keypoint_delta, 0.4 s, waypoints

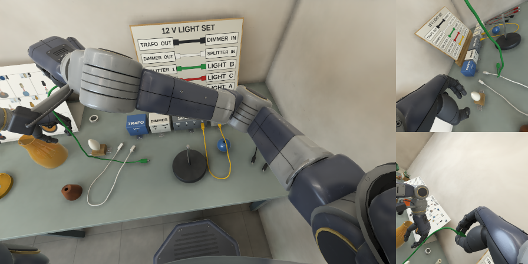R -286 256 298, -46 81 36, -64 -59 50, 6, tips 16 35 124, 23 56 125, 6 57 125, -10 42 56, -22 41 51. L -456 502 315, 1 100 -1, -66 0 -75, 28, tips 15 -25 124, 23 -68 126, 6 -68 125, -10 -40 66, -21 -39 60. Base. Camera 688, 0 84 55, 100 0 0

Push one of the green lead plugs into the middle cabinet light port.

R521419508443460506454461491t501516494i499493497m500491496r501500500l500500500 L500500500503500503497500497t500500500i500501500m500500500r500500499l500500500 B500500500
